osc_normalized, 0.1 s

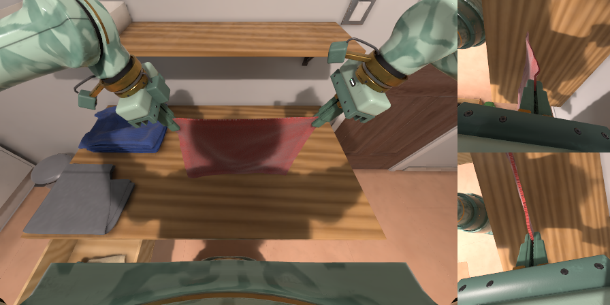R 420 -212 1112, 15 31 -94, 99 -2 15, 3. L 411 129 1109, 15 -31 -94, 99 4 14, 3. Base. Head 0 54. Camera 131 0 1386, 58 0 -81, 0 -100 0

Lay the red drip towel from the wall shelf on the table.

[0.000, 0.000, -0.052, 0.000, 0.000, 0.000, 1.00, 0.000, -0.001, -0.049, 0.000, 0.000, 0.000, 1.00, 0.000, 0.000, 0.000, 0.000, 0.000]
